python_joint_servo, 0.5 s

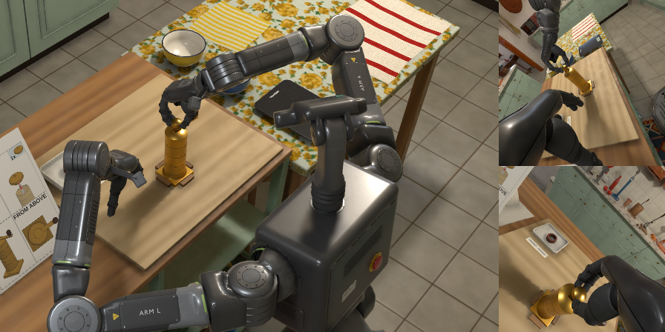R joints 126 38 -101 110 79 -71 65, 507 -102 197, 1 0 -100, 98 20 0, 18, tips 14 31 124, 24 63 125, 5 64 125, -10 42 56, -22 42 51. L joints 93 55 -54 109 111 -86 -17, 419 169 233, -1 -1 -100, -25 97 0, 94, tips 15 7 125, 24 -101 125, 6 -102 126, -10 -40 66, -21 -39 59. Torso joints 197. Base. Camera -418 1008 1571, 37 -58 -72, -78 -61 9
right.servo_j([2.193, 0.655, -1.769, 1.925, 1.379, -1.236, 1.133])
right.gripper.move(0.018)
right.move_thumb(0.014, 0.031, 0.124)
right.move_index(0.024, 0.063, 0.125)
right.move_middle(0.005, 0.064, 0.125)
right.move_ring(-0.010, 0.042, 0.056)
right.move_little(-0.022, 0.042, 0.051)
left.servo_j([1.625, 0.965, -0.942, 1.899, 1.942, -1.494, -0.295])
left.gripper.move(0.094)
left.move_thumb(0.015, 0.007, 0.125)
left.move_index(0.024, -0.101, 0.125)
left.move_middle(0.006, -0.102, 0.126)
left.move_ring(-0.010, -0.040, 0.066)
left.move_little(-0.021, -0.039, 0.059)
torso.move(0.197)
base.move(0.000, 0.000, 0.000)

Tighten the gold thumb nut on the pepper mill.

right.servo_j([2.201, 0.645, -1.766, 1.922, 1.381, -1.255, 1.160])
right.gripper.move(0.003)
right.move_thumb(0.017, 0.050, 0.118)
right.move_index(0.022, 0.053, 0.122)
right.move_middle(0.005, 0.054, 0.120)
right.move_ring(-0.011, 0.042, 0.056)
right.move_little(-0.021, 0.042, 0.051)
left.servo_j([1.624, 0.967, -0.942, 1.901, 1.942, -1.493, -0.295])
left.move_index(0.024, -0.101, 0.126)
left.move_middle(0.006, -0.102, 0.125)
left.move_little(-0.022, -0.039, 0.058)
